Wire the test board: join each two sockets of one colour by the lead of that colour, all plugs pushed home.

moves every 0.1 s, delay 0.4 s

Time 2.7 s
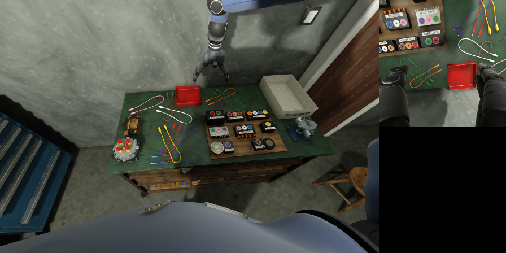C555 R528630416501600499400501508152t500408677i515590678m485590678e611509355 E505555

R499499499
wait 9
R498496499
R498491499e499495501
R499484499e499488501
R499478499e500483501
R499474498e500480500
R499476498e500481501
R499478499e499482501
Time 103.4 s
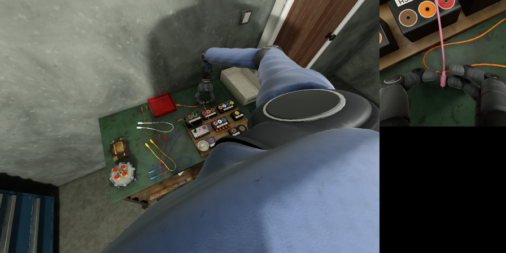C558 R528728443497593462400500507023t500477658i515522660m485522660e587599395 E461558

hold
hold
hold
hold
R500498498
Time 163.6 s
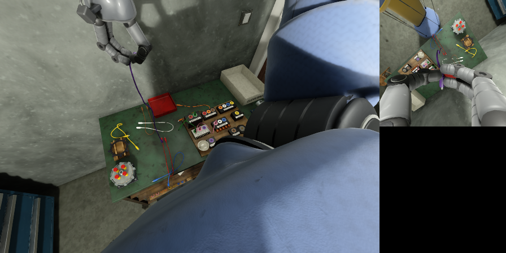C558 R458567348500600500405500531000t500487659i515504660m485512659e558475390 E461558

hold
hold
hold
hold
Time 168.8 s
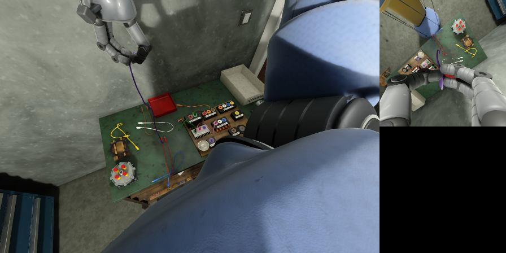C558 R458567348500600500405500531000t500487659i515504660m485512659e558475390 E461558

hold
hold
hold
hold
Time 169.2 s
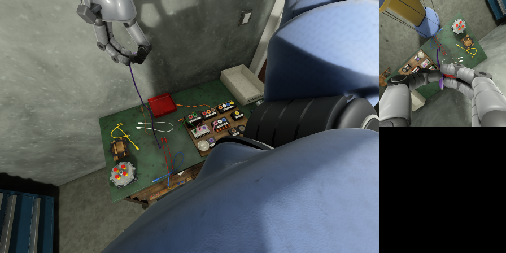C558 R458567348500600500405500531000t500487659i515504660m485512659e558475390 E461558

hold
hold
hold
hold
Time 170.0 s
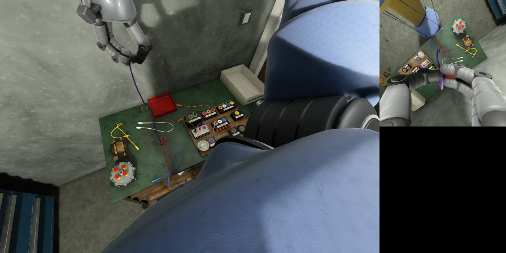C558 R458567348500600500405500531000t500487659i515504660m485512659e558475390 E461558

hold
hold
hold
hold
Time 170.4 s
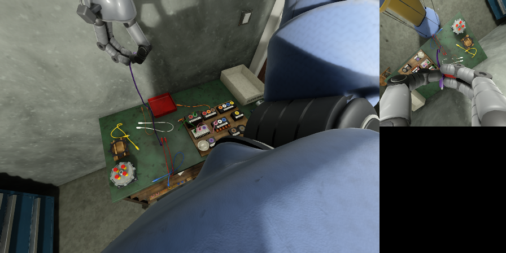C558 R458567348500600500405500531000t500487659i515504660m485512659e558475390 E461558

hold
hold
hold
hold
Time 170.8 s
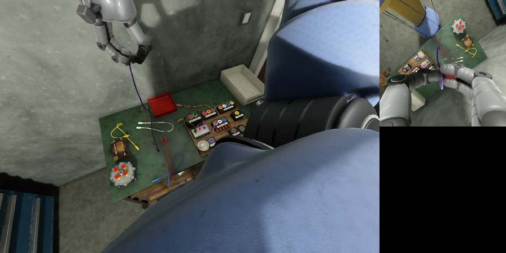C558 R458567348500600500405500531000t500487659i515504660m485512659e558475390 E461558

hold
hold
hold
R497514497499501501500e505506503
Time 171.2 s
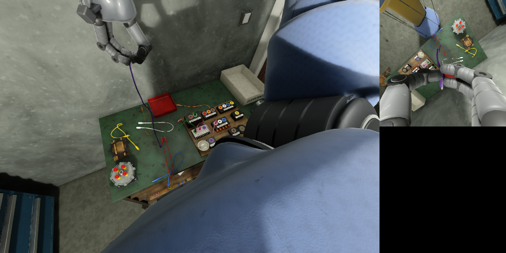C558 R458567348500600500405500531000t500487659i515504660m485512659e558475390 E461558

R493532497498502504500e506518510
R488547498494506509500e516542522
R484556499489509514500e530563529
R485553500485511518500e547574526
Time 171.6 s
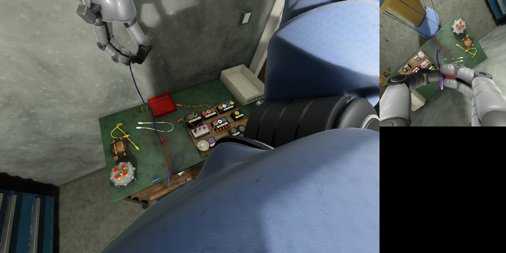C558 R458567348500600500405500531000t500487659i515504660m485512659e558475390 E461558

R488543500483513520500e561576518
R493530500482513520500
R497517499482512518500
R498512499481511518500
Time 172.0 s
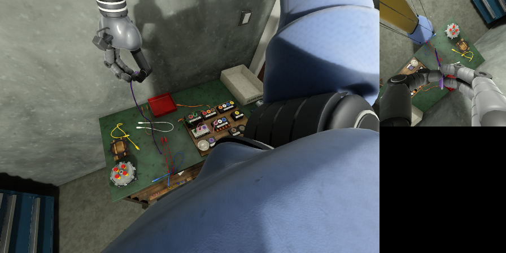C558 R452586348488599491408492539000t500487658i515504660m485512659e563490398 E461558

R494510499479511519500
R491510500476511519500e560554480
R489515500476510517500
R488521499478508516500
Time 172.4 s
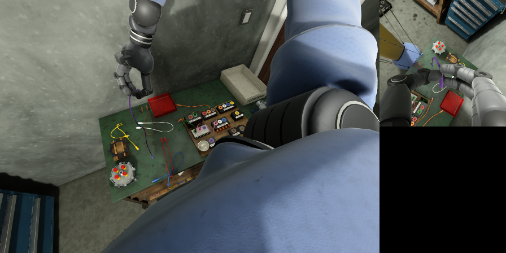C558 R447601347460587472421482558000t500487658i515504660m485512659e586519401 E461558

R489522497480507514500
R494522495481506513500
R508518497487504509500
R526516502
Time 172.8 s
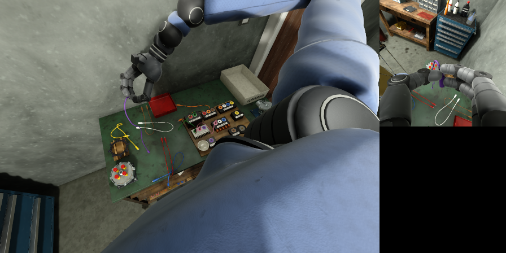C558 R443606347435561455435486575000t500487658i515504660m485512659e607540396 E461558

R541515506
R551518509
R554519510501500499500
R553521510
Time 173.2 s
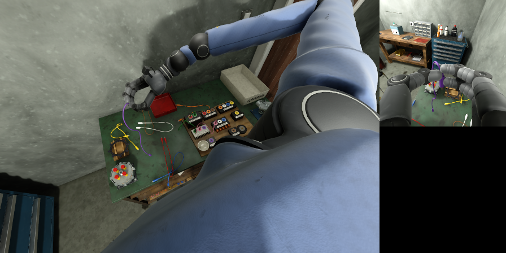C558 R441615345423536448443497582000t500487659i515504660m485512659e615553392 E461558

R552522509501499498500
R552525507
R552527506501499498500
R552529504e526500466
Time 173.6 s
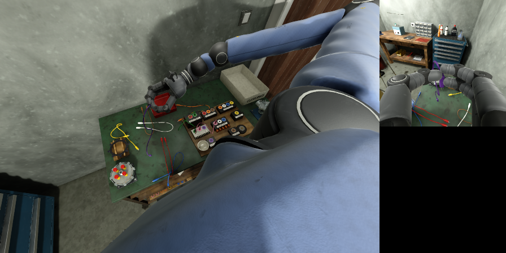C558 R461623350422536449444497583000t500487659i515504660m485512659e634555378 E461558

R550532501501499498500
R548535499
R547537497501500498500
R545539496
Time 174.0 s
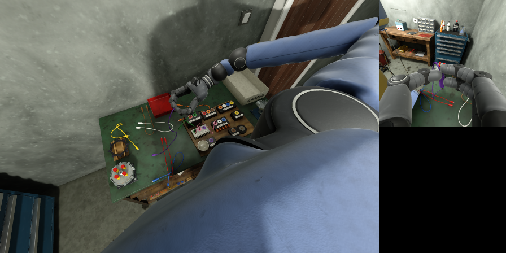C558 R482633354423537449444497583000t500487659i515504660m485512659e649554363 E461558

R542541496
R539544496e501501498
R533548498500499500500
R527552500499499501500
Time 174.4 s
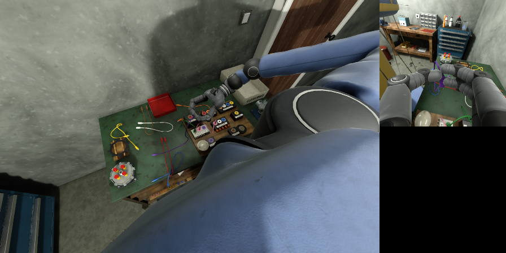C558 R506650355423539449444497583000t500487659i515504660m485512659e658554351 E461558

R520555500499499501500
R513557500499500502500
R508553500499500502500
R505547499
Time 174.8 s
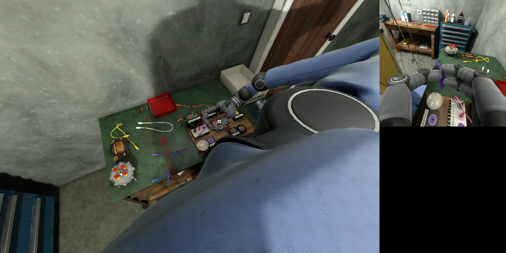C558 R524670355423538449444497583000t500487659i515504660m485512659e658554351 E461558

R502536498
R501525498
R500514498
hold
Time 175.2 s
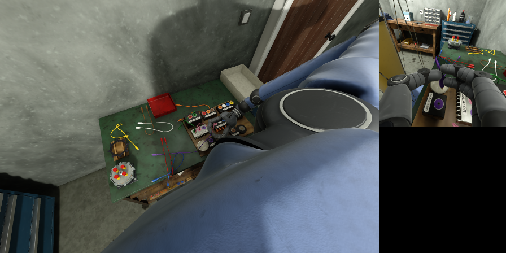C558 R530695355422534447443497582000t500487659i515504660m485512659e645560367 E461558

hold
hold
hold
hold
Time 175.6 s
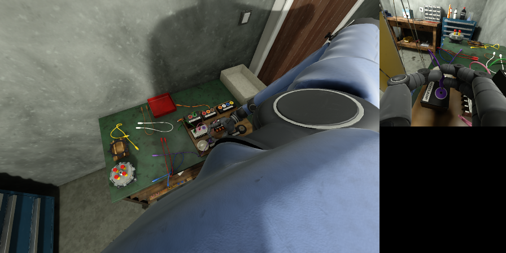C558 R531707355422534447443497582000t500487659i515504660m485512659e636566375 E461558

R500499499
hold
hold
hold
hold
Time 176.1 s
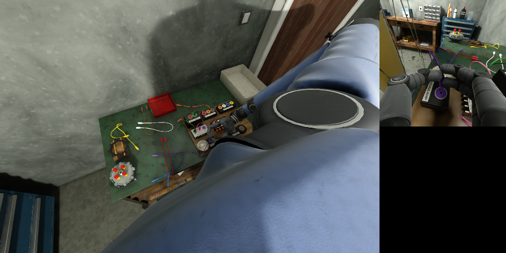C558 R531707355422534447443497582000t500487659i515504660m485512659e637566375 E461558

hold
R500498500
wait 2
R500499499
R500503500497501498500
R501506501494502497500
R500506500496502499500e496510502
R499505498499501500500e498509500
